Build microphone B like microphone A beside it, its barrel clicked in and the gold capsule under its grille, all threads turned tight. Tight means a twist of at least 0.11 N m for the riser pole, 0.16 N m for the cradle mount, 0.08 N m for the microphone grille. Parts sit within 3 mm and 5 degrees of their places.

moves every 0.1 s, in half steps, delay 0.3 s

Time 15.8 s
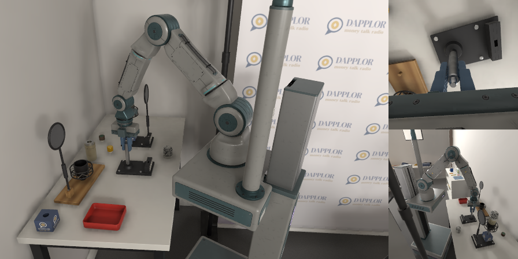C527 R431669519500600500595500470017e473535501

R498504498500610500500
R498504498500610500500
R498504498498610500500e479510459
R498504498498610500500
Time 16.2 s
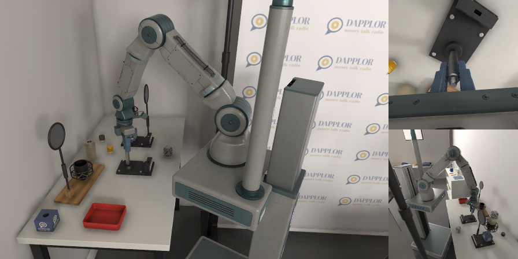C527 R431669519500600500545500411017e469536493

R498504498500610500500
R498502498500610500500
R496502499498612502500
R496502499498612502500
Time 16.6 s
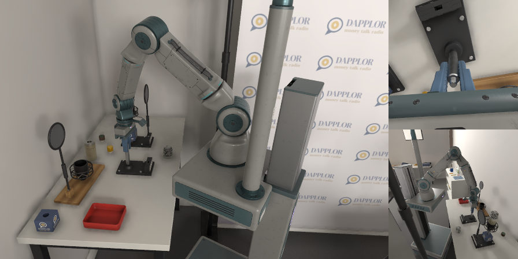C527 R431669519501600500468500405017e465537484

R496502499498610502500e481522458
R496502499498610502500
R496502499498610502500
R496502499498610502500
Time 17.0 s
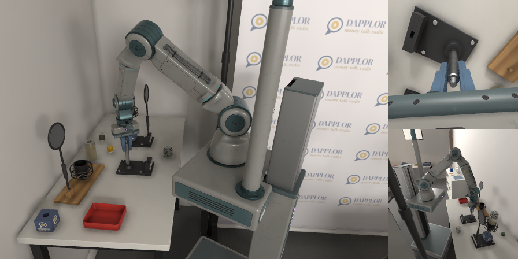C527 R431669519501600500410501457017e461540476

R496502499498610502500
R496502499498610502500e484526464
R496502499498610502500
R496502499498610502500
